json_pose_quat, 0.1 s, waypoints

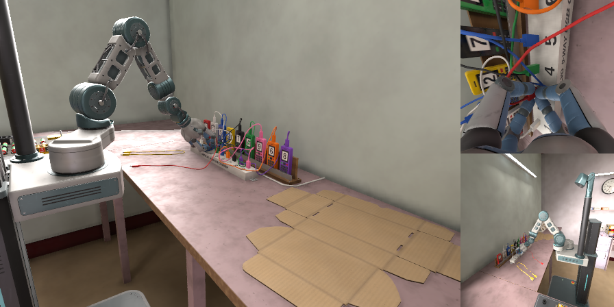R 601 196 49, 67 2 -74, -52 73 -45, 7, tips 0 -19 155, 9 0 152, 0 7 152, -19 0 156. Base. Camera -42 -921 416, 54 79 -30, 83 -56 1
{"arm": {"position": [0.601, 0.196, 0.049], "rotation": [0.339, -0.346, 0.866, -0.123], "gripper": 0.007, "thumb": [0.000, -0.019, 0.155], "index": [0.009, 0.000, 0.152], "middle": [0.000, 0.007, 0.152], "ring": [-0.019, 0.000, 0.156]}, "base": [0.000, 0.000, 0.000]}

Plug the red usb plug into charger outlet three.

{"arm": {"position": [0.600, 0.197, 0.039], "rotation": [0.328, -0.349, 0.869, -0.122], "gripper": 0.000, "thumb": [0.000, 0.013, 0.133], "index": [-0.029, 0.000, 0.116], "middle": [0.000, -0.029, 0.116], "ring": [0.028, 0.000, 0.113]}, "base": [0.000, 0.000, -0.001]}
